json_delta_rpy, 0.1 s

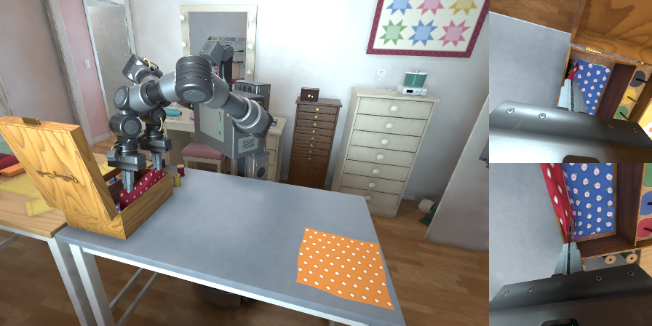R 438 91 159, 3 2 -100, 59 -81 0, 2. L 576 193 159, 14 10 -98, 59 -81 0, 2. Base. Camera 720 972 590, -58 -70 -42, -78 62 3

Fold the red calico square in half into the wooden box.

{"right": {"position": {"x": 0.8, "y": -1.6, "z": -5.8}, "grip": 0.00}, "left": {"position": {"x": 1.8, "y": -2.2, "z": -5.3}, "grip": 0.00}}
